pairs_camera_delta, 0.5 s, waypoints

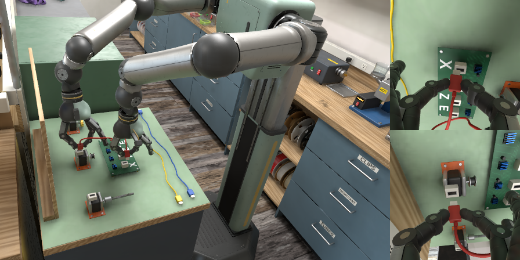R -375 44 1001, 0 92 38, 89 -17 41, 12, tips 0 -16 144, 23 77 145, 0 14 146, -23 78 145. L -230 73 1042, -17 74 65, -89 17 -43, 12, tips 0 16 144, 23 -77 145, 0 -14 146, -23 -88 141. Base. Camera 755, 15 -81 -56

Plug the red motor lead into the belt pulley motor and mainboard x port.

R: position x=+0 y=+0 z=+0 rotation rx=+0.0 ry=+0.0 rz=+0.0 grip=-12 thumb thumb_x=+0 thumb_y=+12 thumb_z=-5 index index_x=+0 index_y=+0 index_z=+0 middle middle_x=+0 middle_y=-19 middle_z=-9 ring ring_x=+0 ring_y=+0 ring_z=+0 | L: position x=-12 y=+0 z=+10 rotation rx=+8.6 ry=-1.0 rz=+3.7 grip=-12 thumb thumb_x=+0 thumb_y=-12 thumb_z=-5 index index_x=+0 index_y=+0 index_z=+0 middle middle_x=+0 middle_y=+18 middle_z=-8 ring ring_x=+0 ring_y=+3 ring_z=+2 | base forward=+1 left=+0 turn_left=+0.0
